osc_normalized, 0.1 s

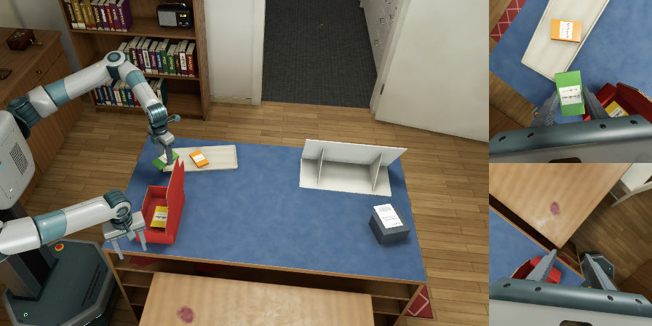R 653 -244 212, 0 0 -100, -85 -52 0, 70. L 628 281 138, 0 0 -100, 79 -62 0, 57. Base. Camera 1117 -955 1429, -7 69 -72, 99 11 1

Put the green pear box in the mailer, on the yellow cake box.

[0.000, 0.000, 0.000, 0.000, 0.000, 0.000, -0.09, 0.014, -0.144, -0.003, -0.003, 0.001, -0.217, 0.18, 0.000, 0.000, 0.000]
